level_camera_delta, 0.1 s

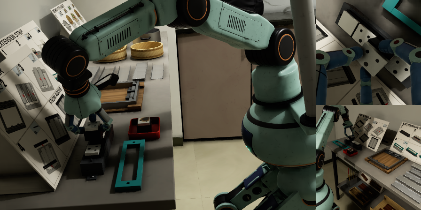R -205 413 919, 2 86 51, 3 51 -86, 33, tips 0 -18 143, 26 10 146, -26 9 146. Base. Camera 510, -3 38 93, 100 9 0

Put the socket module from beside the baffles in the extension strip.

R500500500500500500485t500501499i484497495m518498494
